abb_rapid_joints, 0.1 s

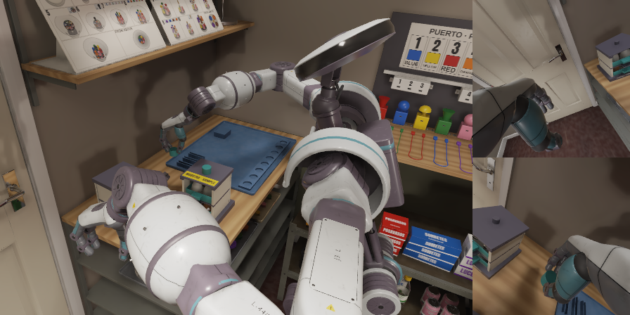R joints 110 60 -91 122 51 -75 74, 685 -225 218, 0 0 -100, 99 -11 0, 27, tips 22 35 153, 34 80 155, 9 84 152. L joints 71 95 -43 133 70 -63 46, 546 415 304, 1 0 -100, -100 0 -1, 60, tips 21 -18 153, 30 -98 155, 6 -98 155. Torso joints 475. Base. Camera 110 916 931, 22 -83 -51, -96 -29 5
T_ROB_R: MoveAbsJ [109.6,60.0,-90.7,122.4,50.5,-75.5,74.0], vmax, fine, tool0;
T_ROB_R: g_MoveTo 27.2;
T_ROB_R: Set_thumb [22.1,34.5,152.8];
T_ROB_R: Set_index [34.2,80.5,155.2];
T_ROB_R: Set_middle [8.6,83.7,152.0];
T_ROB_L: MoveAbsJ [71.4,95.2,-43.0,133.3,70.0,-63.2,45.6], vmax, fine, tool0;
T_ROB_L: g_MoveTo 60.3;
T_ROB_L: Set_thumb [21.5,-17.6,153.4];
T_ROB_L: Set_index [29.7,-98.2,154.8];
T_ROB_L: Set_middle [6.0,-98.3,154.5];
Set_torso [475.3];
Set_base [0.0,0.0,0.0];

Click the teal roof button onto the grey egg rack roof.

T_ROB_R: MoveAbsJ [111.0,54.4,-91.0,119.0,52.0,-73.9,71.6], vmax, fine, tool0;
T_ROB_R: g_MoveTo 12.3;
T_ROB_R: Set_thumb [25.8,49.6,149.7];
T_ROB_R: Set_index [32.1,65.8,151.3];
T_ROB_R: Set_middle [8.6,83.2,151.6];
T_ROB_L: MoveAbsJ [71.3,95.3,-43.2,133.3,70.0,-62.9,45.7], vmax, fine, tool0;
T_ROB_L: g_MoveTo 60.2;
T_ROB_L: Set_thumb [21.5,-18.2,153.3];
T_ROB_L: Set_index [29.7,-98.4,155.0];
T_ROB_L: Set_middle [5.9,-99.0,154.4];
Set_base [0.0,0.1,0.0];
